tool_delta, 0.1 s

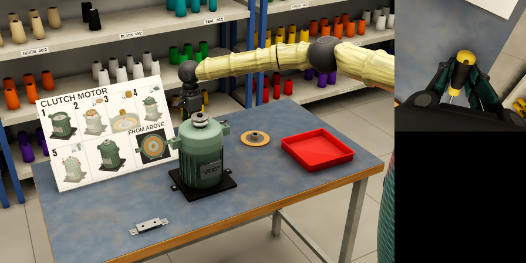R -45 862 1463, 1 100 0, -47 0 88, 31. Base. Camera 882, -2 52 86, 100 3 0

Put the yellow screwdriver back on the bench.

R499499500500501500469 B500500500
